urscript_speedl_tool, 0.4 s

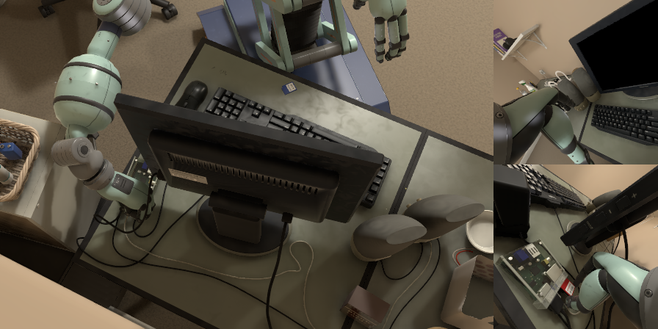R -257 1209 346, -9 95 -30, 98 3 -20, 10, tips 17 29 124, 15 65 126, 7 44 69, -10 41 61. L 210 911 604, 0 100 0, -33 0 94, 96, tips 15 12 123, 21 -106 124, 4 -106 125, -13 -107 122. Camera 1240, -2 94 35, 100 2 0

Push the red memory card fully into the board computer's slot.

speedl(in_tool([0.004, -0.001, -0.001, 0.00, 0.00, 0.00]), a=5) # right
rq_move(255) # right
set_thumb([0.000, 0.000, 0.000]) # right
set_index([0.000, 0.000, 0.000]) # right
set_middle([0.000, 0.000, 0.000]) # right
set_ring([0.000, 0.000, 0.000]) # right
speedl(in_tool([0.000, 0.000, 0.000, 0.00, 0.00, 0.00]), a=5) # left
rq_move(0) # left
set_thumb([0.000, 0.000, 0.000]) # left
set_index([0.000, 0.000, 0.000]) # left
set_middle([0.000, 0.000, 0.000]) # left
set_ring([0.000, 0.000, 0.000]) # left
